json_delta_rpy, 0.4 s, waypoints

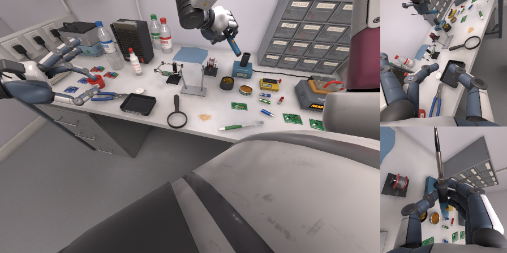R 631 -474 217, 20 -86 -46, -42 -50 76, 13, tips 0 -18 145, 23 13 146, 0 14 146, -23 15 147. L 603 47 192, 6 -93 -37, -73 21 -65, 19, tips 0 20 144, 23 -102 129, 0 -17 146, -23 -102 129. Camera 190 -37 421, 49 -29 -82, -51 -86 0

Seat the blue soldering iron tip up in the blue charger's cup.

{"right": {"position": {"x": -3.3, "y": -71.5, "z": 7.7}, "rotation": {"roll": 1.0, "pitch": -23.4, "yaw": -9.5}, "grip": 0.00, "thumb": {"thumb_x": 0.0, "thumb_y": 22.5, "thumb_z": -10.4}, "index": {"index_x": 0.0, "index_y": -10.7, "index_z": -4.2}, "middle": {"middle_x": 0.0, "middle_y": -10.7, "middle_z": -4.1}, "ring": {"ring_x": 0.0, "ring_y": -13.1, "ring_z": -5.4}}, "left": {"position": {"x": 63.9, "y": -88.0, "z": 1.1}, "rotation": {"roll": 4.9, "pitch": -14.6, "yaw": -4.5}, "thumb": {"thumb_x": 0.0, "thumb_y": -0.9, "thumb_z": -0.8}, "index": {"index_x": 0.0, "index_y": -0.3, "index_z": -0.4}, "middle": {"middle_x": 0.0, "middle_y": -0.1, "middle_z": 0.3}, "ring": {"ring_x": 0.0, "ring_y": -0.3, "ring_z": -0.4}}}
